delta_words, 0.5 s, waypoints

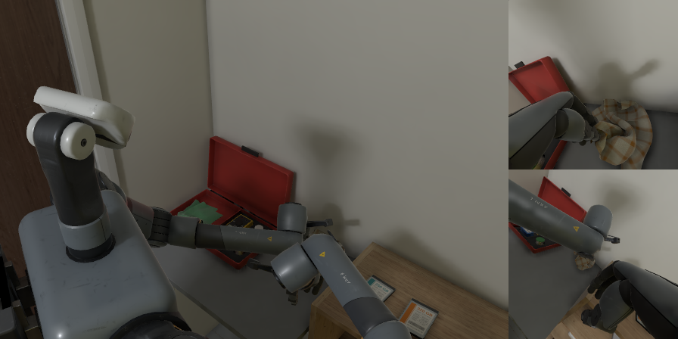R 100 859 744, -4 100 4, 48 -2 88, 30, tips 17 24 124, 26 70 125, 6 70 125, -15 70 121. L 144 963 1023, 20 98 2, 4 2 -100, 0, tips 15 -43 125, 24 -55 126, 6 -54 126, -13 -48 121. Base. Camera 1855, 0 57 82, 100 0 0

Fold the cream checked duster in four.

R right 15 up 3 away 23 tipaway 4 cw 3 tipleft 5 open 1t500500500i500500500m500500500r500500500 L up 63 near 11 tipaway 1 cw 26 tipleft 7t505475491i499517494m500508496r500500500 B500500500
